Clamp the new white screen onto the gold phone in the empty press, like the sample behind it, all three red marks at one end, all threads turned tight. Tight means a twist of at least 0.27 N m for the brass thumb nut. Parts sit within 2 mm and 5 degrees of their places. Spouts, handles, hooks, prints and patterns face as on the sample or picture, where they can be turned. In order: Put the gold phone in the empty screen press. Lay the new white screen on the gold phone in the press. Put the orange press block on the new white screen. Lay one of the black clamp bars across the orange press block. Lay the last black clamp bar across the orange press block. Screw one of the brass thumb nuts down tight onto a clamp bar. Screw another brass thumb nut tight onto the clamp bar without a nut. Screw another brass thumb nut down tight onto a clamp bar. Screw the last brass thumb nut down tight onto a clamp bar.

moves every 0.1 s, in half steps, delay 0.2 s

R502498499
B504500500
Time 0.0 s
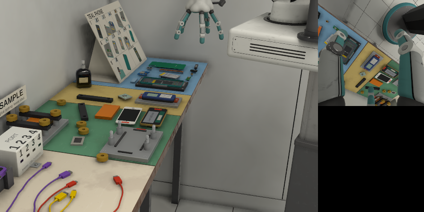C521 R535592683500600500450500413158t500410647i585472647m553573647r447573647l415472647e570454624

B514500500
B525500500
B530500500
B526500500
B516500500
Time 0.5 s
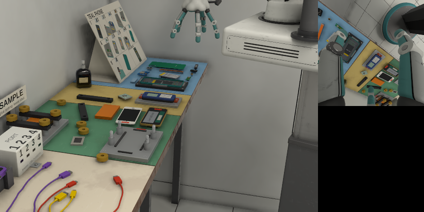C521 R527592687500600500450500413158t500410647i585472647m553573647r447573647l415472647e563454628

hold
hold
hold
hold
hold
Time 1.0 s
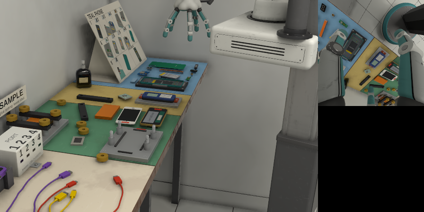C521 R525592689500600500450500413158t500410647i585472647m553573647r447573647l415472647e560454630

hold
hold
hold
hold
R502502499
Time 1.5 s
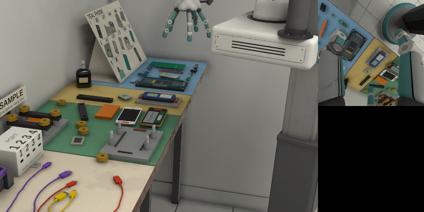C521 R524592689500600500450500413158t500410647i585472647m553573647r447573647l415472647e559454630

R502514499e498514501
R502526499e500530500
R502538499e500540500
R502546499e498544504
R502548499e496546505
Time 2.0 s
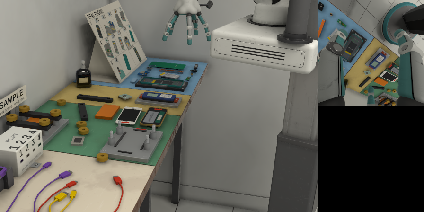C521 R524598689500600500450500413158t500410647i585472647m553573647r447573647l415472647e559459631

R502546499e498544504
R502538499e500542500
R503540498e500542500
R504540499e500542500
R503540500e500542500
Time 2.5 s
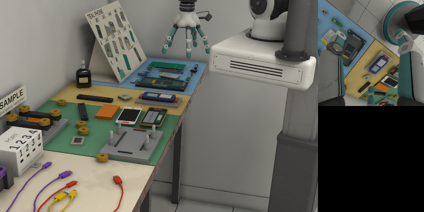C521 R524610689500600500450500413158t500410647i585472647m553573647r447573647l415472647e559471631

R502538499e502542499
R502540499e500542500
R502538499e500542500
R502540499e500542500
R502536499e502540496
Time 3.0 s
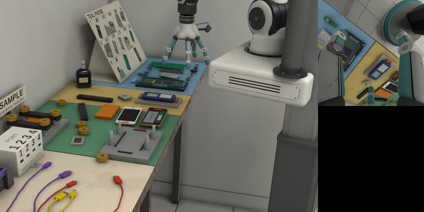C521 R524621689500600500450500413158t500410647i585472647m553573647r447573647l415472647e559482631

R502526499e504536492
R502510499
hold
hold
hold
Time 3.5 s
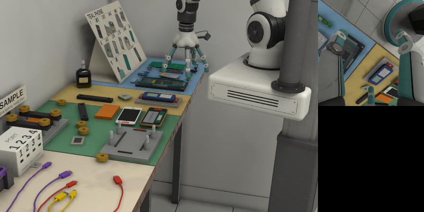C521 R524627689500600500450500413158t500410647i585472647m553573647r447573647l415472647e559489630

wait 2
Ri503499499l497499499
Ri512496494l488496494
Ri519494489l481494489
Ri516495491l484495491
Ri513496491l487496491
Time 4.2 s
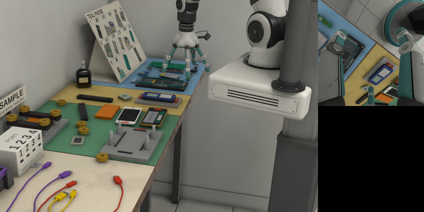C521 R524627689500600500450500413158t500410647i595469642m553573647r447573647l405469642e559489630

Ri512496491l488496491
Ri505498495l495498495
Ri507498493l493498493
Ri504499496l496499496
R497500482500496500500
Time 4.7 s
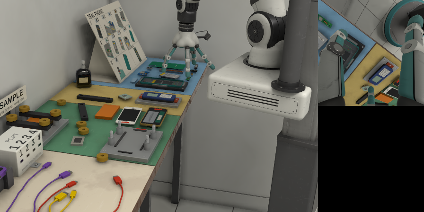C521 R524627689500600500450500413158t500410647i608465633m553573647r447573647l392465633e559489630

R489504458500488500500
R480508425501480502500i506498494
R473512400501474502500
R468512387501470502500i504499496
R465514382501468502500i504499496
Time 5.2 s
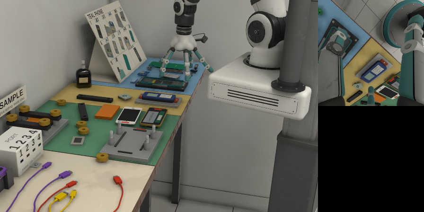C521 R519629675500600501462501408158t500410647i610464632m553573647r447573647l392465633e558487624

R464514380500468503500
R466514381500468503500
R466514381500466503500
R466514381500466503500
R468518389498470501500
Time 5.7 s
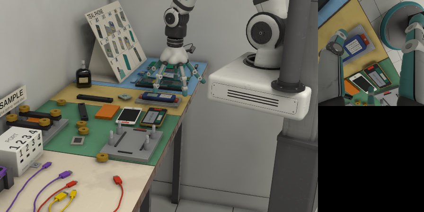C521 R509633643498600502491502400158t500410647i610464632m553573647r447573647l392465633e555484612

R472524401498474501500
R480532433497482502500
R492538466497490502500
R498528491
hold
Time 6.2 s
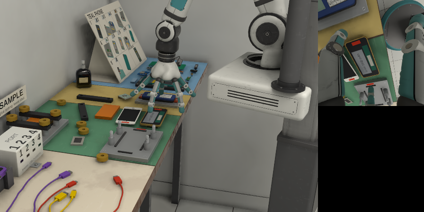C521 R503640622497600501512501401158t500410647i610464632m553573647r447573647l392465633e546486606

R503500500
hold
hold
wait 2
R502498503
hold
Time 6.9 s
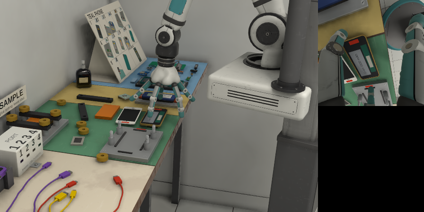C521 R503642621497600500512501401158t500410647i610464632m553573647r447573647l392465633e545487607

R503498500
hold
R503498500
R503504500
R500518497
R499530496
R500532497
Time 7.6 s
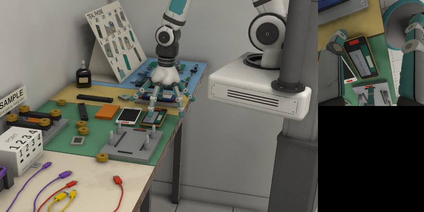C521 R503643621497600500512501401158t500410647i610464632m553573647r447573647l392465633e543488607

R500526500
R500522500
R502518499
hold
hold
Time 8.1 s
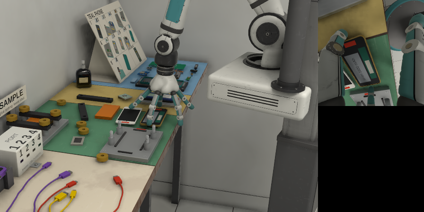C521 R502651621497600500512501401158t500410647i610464632m553573647r447573647l392465633e536492609

hold
Rt500503500i503499497m498498500r502498500
R501500502t500505500m497496500r503496500
Rt500505500
Rt500503501i502499498m499498501r501497501
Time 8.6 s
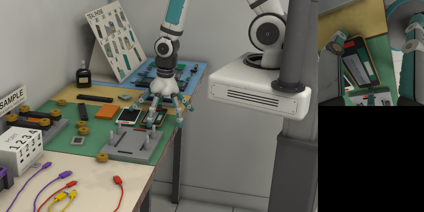C521 R502651620497600500512501401158t500412647i610464632m551571647r449571647l392465633e536492609

Rt500508503i500499500m497496502r504493503l498499498
Rt500514504i497501503m494491504r508488505l502500501
Ri494502505l504501504
Rt500514503i493503506m494492502r508486504l505502504
Ri493502505r508484504l504501503
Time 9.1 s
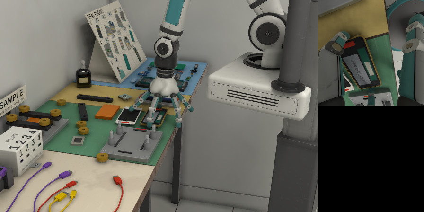C521 R502651621497600501512501401151t500416648i608465634m546563650r450572647l395466636e536492609

Ri495502504l504501503
Rr507483504l504501503
Ri496501503l502501501
Rt500512502i499500501
Rt500511502m501501500r506485504
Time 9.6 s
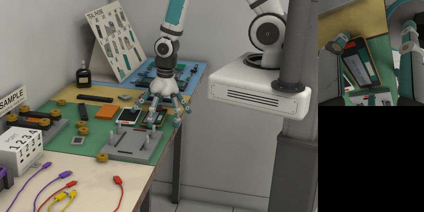C521 R502651621497600501512501401146t500416648i600468640m542558651r450572646l401467640e536492609

Rt500509502m502502500r505487504
Rt500507502m503504499r503488503
Rt500506502m503504499r503489503
R501492502t500511502m500500499r506485504
R501472502t500513502m498497500r508484504
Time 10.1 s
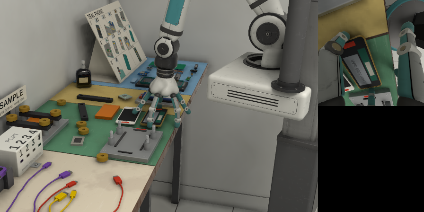C521 R502651621497600501512501401150t500415647i599468641m545561650r449572646l405469643e536492609

R504454502t500513503
R506442501
R502440496
R499442488
R491452472
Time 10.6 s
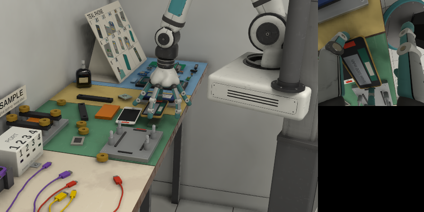C521 R502640620496600501512501401147t500416647i599468641m543559650r450572646l405469643e547486605

R484466445500502500500
R476480421
R471490407500502500500
R471496400
R469500398498502501500
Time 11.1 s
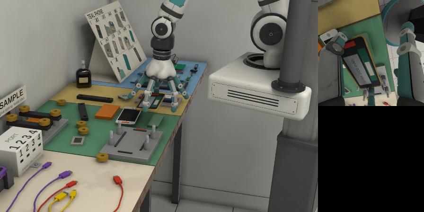C521 R497632604497600501510502401147t500415648i599468641m543559650r450572646l405469643e552483597

R469500398498504501500
R471500400
R472504409498502501500
R478518427r508483504
R485534449
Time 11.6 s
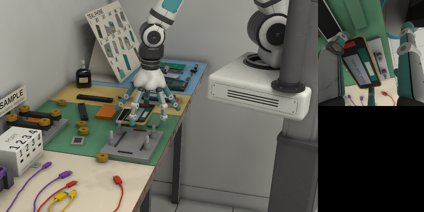C521 R489633577497600502508502400147t500416648i599468641m543559650r450572646l405469643e546485587

R493546473497502500500
R497548490
R502546499
R503534500
R501518502r507482504
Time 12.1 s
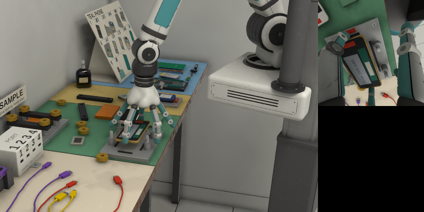C521 R486644570497600501507501400147t500415648i599468641m543559650r450572646l405469643e535492581

hold
hold
hold
R503502498501500504500
R502506496502500506500
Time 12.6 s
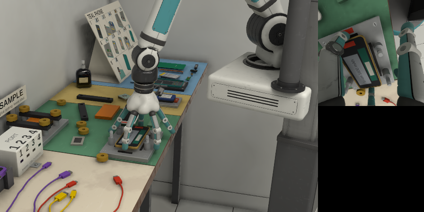C521 R486647570497600501507501400147t500415648i599468641m543559650r450571646l405469643e533493581

R503508498
R503506500
R501504502
hold
hold
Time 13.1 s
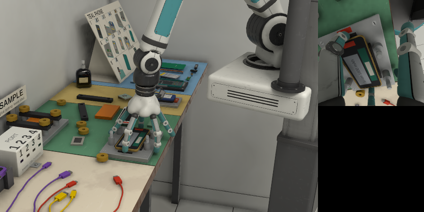C521 R486649569494600502507502400147t500415647i599468641m543559650r450571646l405469643e532494580

Rt500509502i501500500r506486504l496499498
Rt500503501r502495502l499500499
Rt500499500r500501500l501500500
Rm501501500l501500501
Rt500499500i499500501r499501500
Ri500500501m501502500
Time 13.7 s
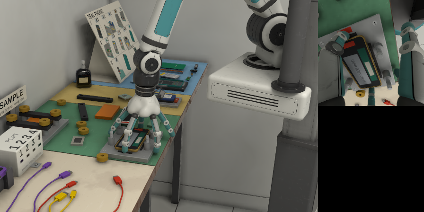C521 R486649569494600502507502400149t500414647i599468640m543559650r450573646l405469643e532494580

Rt500499500i502499499m503505500r498501500l498499499
Rl497499498
Rt500499500
hold
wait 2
R503476500
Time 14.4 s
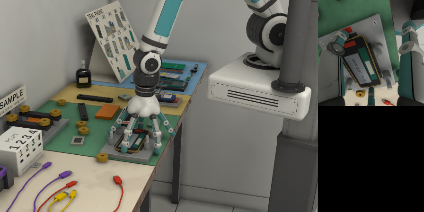C521 R486649569494600502507502400156t500412647i601467639m546564650r448575646l403468642e532494580

R501452502
R500434507t500499500i504499497m503504499r500499500l493498495
R497430517500504500500i507498494m505506498l491497494
R487444547500512500500t500498500m505507498l487496490
R477464579499522498500i507498494m504505498
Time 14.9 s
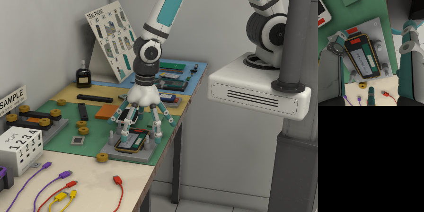C521 R485637571494600502506502400158t500412647i604466637m549567649r448574646l400467640e542488583

R466482605498528497500i506498494m502503498l492497493
R460494617498532497500i505498496r499499501
R460500621499534498500t500500499m501501499l497499497
R460500621499534498500
R460498621500532500500l498500498
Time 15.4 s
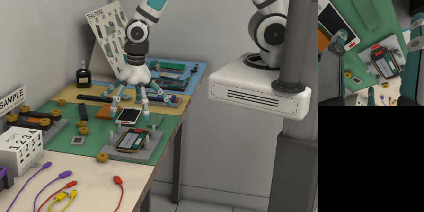C521 R476632598497600501480500402158t500410647i612463629m552572647r447573646l389464631e540488595

R464502616500532500500l497499497
R472520593500526500500
R480540564502518499500
R489550533502508499500
R497546512
